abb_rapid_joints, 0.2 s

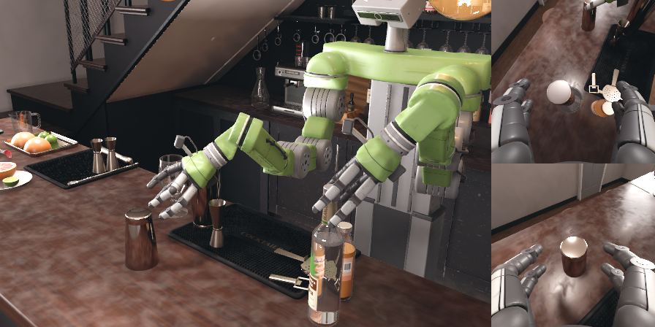R joints -14 32 57 37 -7 -102 160, 762 -191 162, 66 -48 -58, -58 -81 0, 92, tips 18 -54 147, 18 54 146, -18 54 146, -18 -54 147. L joints 17 56 64 8 98 -144 82, 673 219 251, 32 -54 -78, -91 -40 -10, 126, tips 18 74 147, 18 -74 147, -18 -74 147, -18 74 147. Torso joints 765. Camera 1421 677 639, -70 -63 -34, -67 74 0
T_ROB_R: MoveAbsJ [-13.7,32.3,56.5,37.1,-6.5,-102.4,160.1], vmax, fine, tool0;
T_ROB_R: g_MoveTo 91.6;
T_ROB_R: Set_thumb [18.4,-53.9,146.9];
T_ROB_R: Set_index [18.4,53.7,146.5];
T_ROB_R: Set_middle [-18.4,54.0,146.4];
T_ROB_R: Set_ring [-18.4,-54.0,146.9];
T_ROB_L: MoveAbsJ [17.1,55.8,64.3,7.6,97.6,-143.8,82.4], vmax, fine, tool0;
T_ROB_L: g_MoveTo 126.1;
T_ROB_L: Set_thumb [18.4,74.0,146.6];
T_ROB_L: Set_index [18.4,-74.1,146.5];
T_ROB_L: Set_middle [-18.4,-74.1,146.5];
T_ROB_L: Set_ring [-18.4,74.1,146.5];
Set_torso [764.7];

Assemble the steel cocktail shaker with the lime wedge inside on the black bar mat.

T_ROB_R: MoveAbsJ [-14.1,33.0,55.5,36.4,-7.9,-102.0,161.4], vmax, fine, tool0;
T_ROB_R: Set_thumb [18.4,-54.1,146.4];
T_ROB_R: Set_index [18.4,53.0,147.0];
T_ROB_R: Set_middle [-18.4,54.1,147.0];
T_ROB_R: Set_ring [-18.4,-54.2,146.9];
